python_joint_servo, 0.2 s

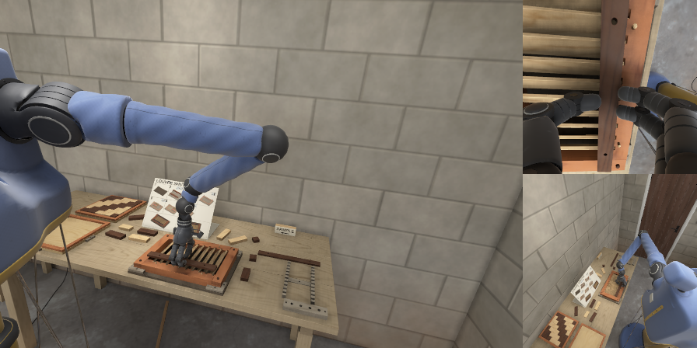R joints 30 88 -76 129 -55 -26 -36, 312 -505 71, -5 2 -100, -93 36 6, 22, tips 0 -24 159, 15 20 161, -15 20 161. Torso joints 922. Base. Camera -637 -642 790, 94 -18 -29, -16 -98 9
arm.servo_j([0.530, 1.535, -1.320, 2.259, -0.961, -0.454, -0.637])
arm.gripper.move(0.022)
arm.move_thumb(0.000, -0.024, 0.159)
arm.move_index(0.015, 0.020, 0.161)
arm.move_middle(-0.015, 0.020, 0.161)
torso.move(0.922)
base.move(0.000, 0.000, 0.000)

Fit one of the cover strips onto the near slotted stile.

arm.servo_j([0.505, 1.553, -1.338, 2.290, -0.910, -0.493, -0.648])
arm.gripper.move(0.007)
arm.move_thumb(0.000, -0.005, 0.147)
arm.move_index(0.015, 0.005, 0.153)
arm.move_middle(-0.015, 0.004, 0.153)
